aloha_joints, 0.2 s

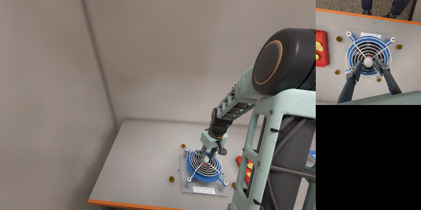R joints 12 24 3 123 -2 33 -31, 420 -66 957, 0 0 -100, -39 92 0, 48. Torso joints 422. Base. Camera 7 144 1574, 81 9 -59, 11 -99 0
[0.207, 0.419, 0.046, 2.149, -0.036, 0.579, -0.540, 0.35, 0.422, 0.000, 0.000, 0.000]

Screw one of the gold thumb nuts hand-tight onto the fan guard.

[0.217, 0.381, 0.058, 2.141, -0.039, 0.624, -0.572, 0.35, 0.422, 0.000, 0.000, 0.000]
